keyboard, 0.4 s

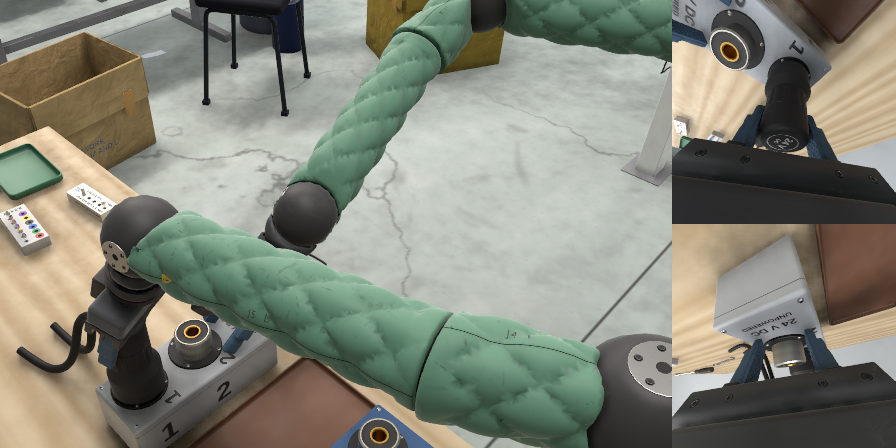R -155 755 661, -57 74 -35, 52 0 -85, 56. L -263 678 575, -32 94 12, -36 0 -93, 53. Camera 846, 1 64 76, 100 -1 0

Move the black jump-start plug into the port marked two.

R> a1 f1 L> d1 r4 w2 e16 x10
